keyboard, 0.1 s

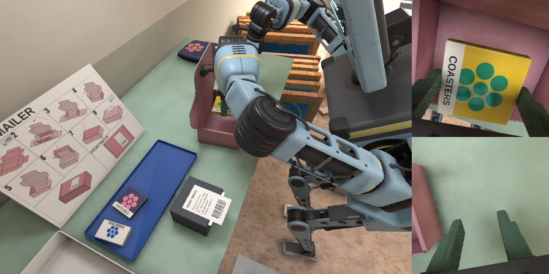R 155 500 840, -20 98 5, 26 0 97, 40. L 67 515 610, -1 100 -1, 24 1 97, 88. Base. Camera 641, -1 75 66, 100 2 0

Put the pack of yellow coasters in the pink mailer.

L> w2 x6
